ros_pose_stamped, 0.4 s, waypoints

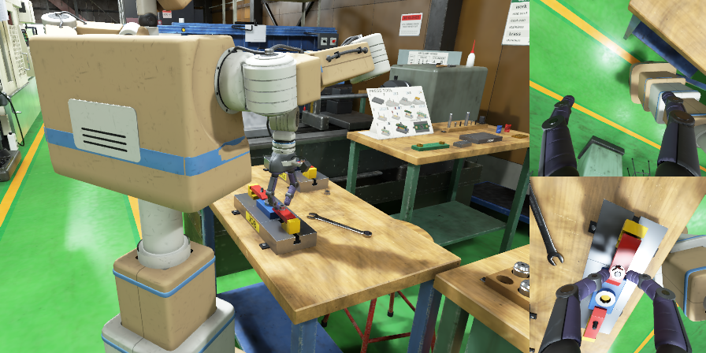R 270 -184 99, 0 0 -100, -96 29 0, 23, tips 0 -20 146, 0 20 147. L 324 400 220, 0 0 -100, 0 -100 0, 126, tips 0 75 146, 0 -74 147. Base. Camera -553 -601 520, 81 47 -35, 50 -86 1
right_pose: {position: {x: 0.2699, y: -0.1839, z: 0.0991}, orientation: {x: 0.598, y: -0.802, z: 0.000, w: 0.002}}
right_gripper: {position: 0.0233}
right_thumb: {thumb_x: 0.0000, thumb_y: -0.0200, thumb_z: 0.1460}
right_index: {index_x: 0.0000, index_y: 0.0199, index_z: 0.1468}
left_pose: {position: {x: 0.3243, y: 0.3998, z: 0.2202}, orientation: {x: 1.000, y: 0.000, z: -0.001, w: 0.000}}
left_gripper: {position: 0.1261}
left_thumb: {thumb_x: 0.0000, thumb_y: 0.0746, thumb_z: 0.1460}
left_index: {index_x: 0.0000, index_y: -0.0740, index_z: 0.1466}
base: {forward: 0.0000, left: 0.0000, turn_left: 0.000}

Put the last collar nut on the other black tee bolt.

right_pose: {position: {x: 0.2700, y: -0.1839, z: 0.0991}, orientation: {x: 0.901, y: -0.434, z: -0.001, w: 0.002}}
right_gripper: {position: 0.0234}
right_thumb: {thumb_x: 0.0000, thumb_y: -0.0197, thumb_z: 0.1457}
right_index: {index_x: 0.0000, index_y: 0.0194, index_z: 0.1465}
left_pose: {position: {x: 0.3245, y: 0.3997, z: 0.2204}, orientation: {x: 1.000, y: 0.000, z: -0.001, w: 0.000}}
base: {forward: 0.0001, left: 0.0000, turn_left: 0.000}
